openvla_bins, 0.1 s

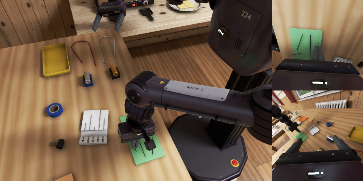R -129 -265 889, -29 92 -25, -85 -13 50, 110. L -6 189 739, -8 68 73, -95 18 -27, 0. Camera 709, -1 -67 -74

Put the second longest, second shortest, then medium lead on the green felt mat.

128 128 128 128 128 128 255 128 130 131 129 130 126 0
